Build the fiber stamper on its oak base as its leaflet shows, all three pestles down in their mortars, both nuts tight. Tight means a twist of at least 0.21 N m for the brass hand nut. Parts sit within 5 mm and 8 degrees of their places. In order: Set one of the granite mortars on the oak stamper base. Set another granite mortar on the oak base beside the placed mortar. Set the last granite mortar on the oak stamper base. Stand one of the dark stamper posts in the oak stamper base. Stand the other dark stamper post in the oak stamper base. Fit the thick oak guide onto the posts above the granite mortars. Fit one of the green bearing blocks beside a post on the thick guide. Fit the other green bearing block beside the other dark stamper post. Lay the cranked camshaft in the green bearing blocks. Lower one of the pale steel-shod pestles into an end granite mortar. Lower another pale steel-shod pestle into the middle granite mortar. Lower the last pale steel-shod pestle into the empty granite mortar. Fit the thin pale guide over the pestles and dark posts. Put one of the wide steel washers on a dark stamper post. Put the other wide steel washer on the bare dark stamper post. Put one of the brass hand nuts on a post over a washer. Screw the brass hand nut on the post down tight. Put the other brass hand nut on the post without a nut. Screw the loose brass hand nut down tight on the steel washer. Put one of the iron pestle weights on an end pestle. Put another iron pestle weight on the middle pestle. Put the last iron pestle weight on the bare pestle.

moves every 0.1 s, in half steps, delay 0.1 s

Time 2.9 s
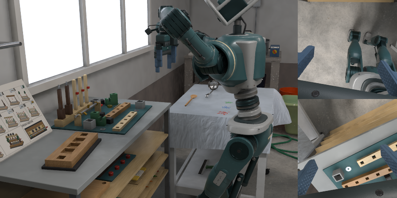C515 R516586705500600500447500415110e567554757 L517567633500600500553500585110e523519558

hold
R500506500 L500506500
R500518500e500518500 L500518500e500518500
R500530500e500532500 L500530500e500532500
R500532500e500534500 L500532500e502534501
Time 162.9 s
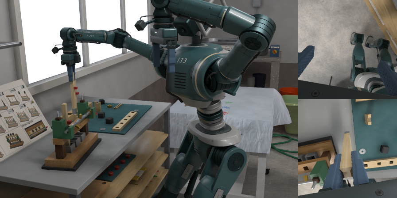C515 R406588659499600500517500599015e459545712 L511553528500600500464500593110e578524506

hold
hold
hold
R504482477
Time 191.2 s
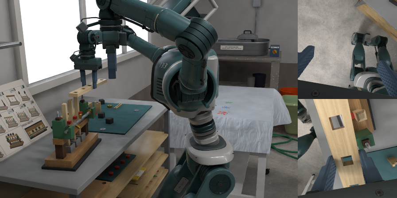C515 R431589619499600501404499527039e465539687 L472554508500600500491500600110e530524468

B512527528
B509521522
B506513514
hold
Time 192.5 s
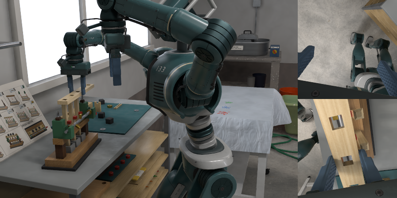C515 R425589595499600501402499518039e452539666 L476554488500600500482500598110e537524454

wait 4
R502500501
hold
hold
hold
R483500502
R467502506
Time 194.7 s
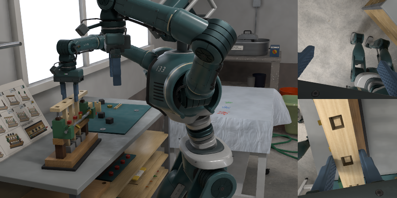C515 R417599596499600501402499518039e449545665 L476554488500600500482500598110e537524454

R497528501
R499522502
R499518502
R498510499
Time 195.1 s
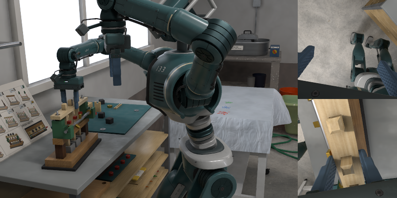C515 R417604597499600501402499518039e448547665 L476554488500600500482500598110e537524454

R498504499
hold
hold
R500504500500500500515
R500504500500500500512
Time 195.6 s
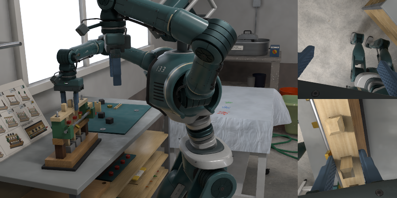C515 R416606597499600501402499518039e448547665 L476554488500600500482500598110e537524454

R500502500
hold
R500484500
R500458500e506476497
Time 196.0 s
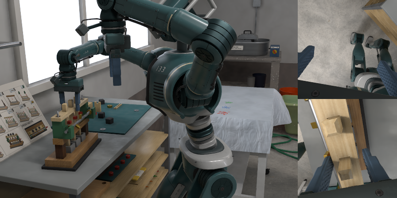C515 R416606597499600501402499518051e448547665 L476554488500600500482500598110e537524454

R501430503
R503410511500502500500
R506424533500510500500
R512460569501522498500
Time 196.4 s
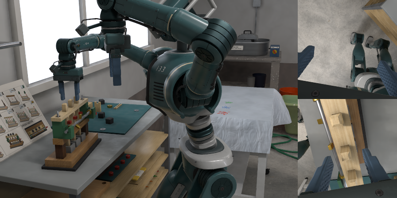C515 R417590598499600500402499519051e452541667 L476554488500600500482500598110e537524454

R519492593501530498500
R523508602500534500500
R524516601500534500500e560524577
R526522597500532500500
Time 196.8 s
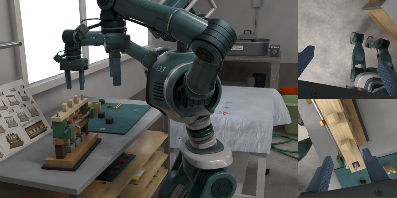C515 R420588615499600500407499538051e460544679 L476554488500600500482500598110e537524454

R526532593500530500500
R526550584501528498500
R524566576501526498500
R523574568500522500500
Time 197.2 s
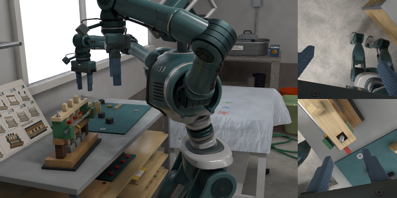C515 R427597638500600500420500560051e476555696 L476553488500600500482500598110e537524454

R524578564500522500500
R525578562503522499500
R525578562503522499500
R525576562500522500500
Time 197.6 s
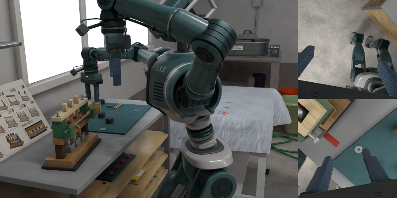C515 R431612650500600501430499571051e486563702 L476553488500600500482500598110e537524454

R524580559500520500500
R522584551500516500500
R517580535500512500500
R509566517
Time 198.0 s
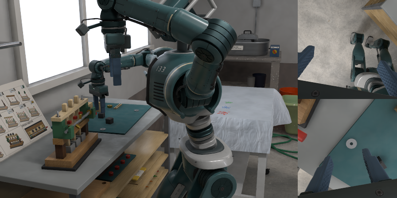C515 R436630663500600500441500581051e498571706 L476553488500600500482500598110e537524454

R502544505
R499520502
hold
hold
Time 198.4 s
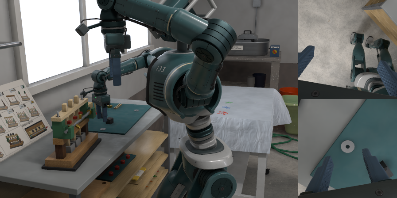C515 R437640665500600501443500582051e499572706 L476554488500600500482500598110e537524454

hold
hold
R500520500502502501500
R500540500
R500548500
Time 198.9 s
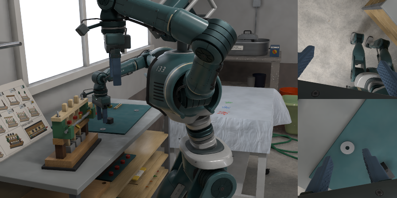C515 R437644665500600501443499582051e498571706 L476554488500600500482500598110e537524454

R502546501
R502536501
R500524500
R500512500
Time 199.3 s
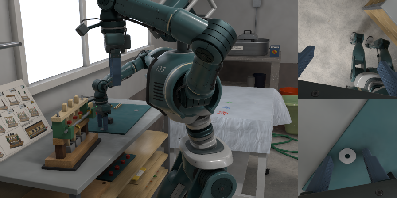C515 R437652665500600501443499582051e496571705 L476554488500600500482500598110e537524454

hold
hold
R500500500500500500467
hold
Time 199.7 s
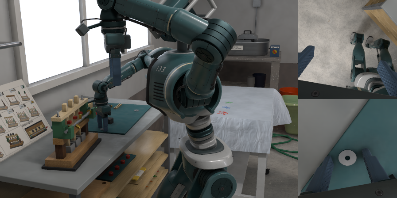C515 R437652665500600501443499582049e496571705 L476554488500600500482500598110e537524454

hold
hold
hold
hold
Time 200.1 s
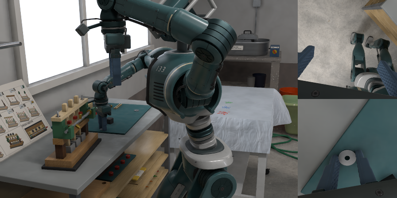C515 R437652665500600501443499582028e496571705 L476554488500600500482500598110e537524454

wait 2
R499472497
R497442494
R495420484500498500500
R490410474500496500500
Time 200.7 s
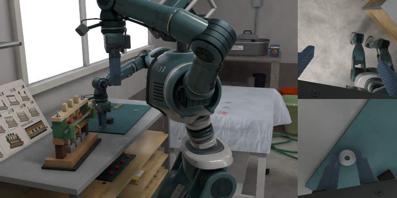C515 R437644664499600501443499582028e498571706 L476554488500600500482500598110e537524454

R486406464500494500500
R486408460501494498500
R485410457501494498500
R483412453500492500500
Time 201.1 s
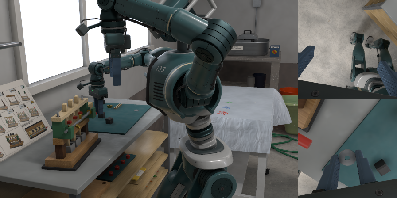C515 R435626657499600501440498580028e494569705 L476554488500600500482500598110e537524454

R482414446500492500500e448462478
R481418441500492500500
R480420438500490500500
R479424435498490499500
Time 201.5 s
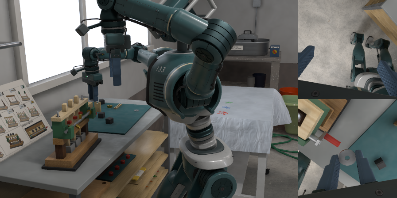C515 R430605644499600501435498576028e479559698 L476554488500600500482500598110e537524454

R478428433498490499500
R479436428500488500500
R475452417500486500500
R473470409500486500500
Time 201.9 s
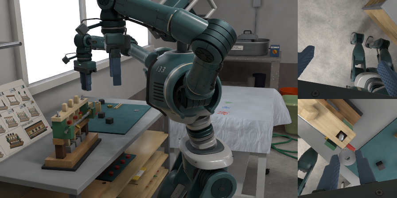C515 R426592631499600501430499571028e470552691 L476553488500600500482500598110e537524454

R472484404500486500500
R474492400499484502500e446466424
R475494398499484502500
R474494400499486502500
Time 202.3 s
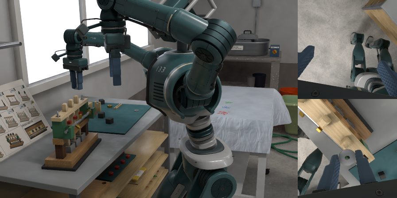C515 R420587608499600501421499561028e454542671 L476553488500600500482500598110e537524454

R475496401498486499500
R478494400498484499500
R479494399499484502500
R479496399499484502500
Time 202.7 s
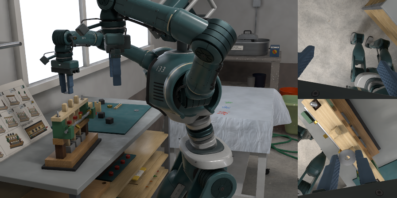C515 R415586586500600501415500552028e445540651 L476554488500600500482500598110e537524454

R481510407499486502500
R483526419499488502500
R489542450500492500500
R495546481
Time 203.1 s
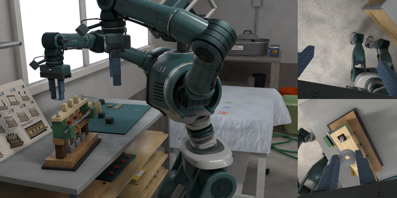C515 R411588568500600501410499544028e442541637 L476554488500600500482500598110e537524454

R499530497
hold
hold
hold
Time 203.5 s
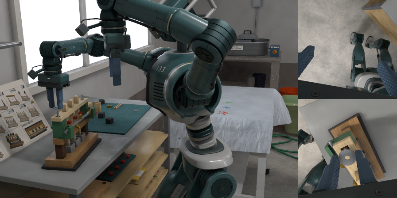C515 R411594566500600501410499543028e440544635 L476553488500600500482500598110e537524454

R503510502e502498505
R506520501497500501500e501498507
R505520498e499504506
R503518499500500500500
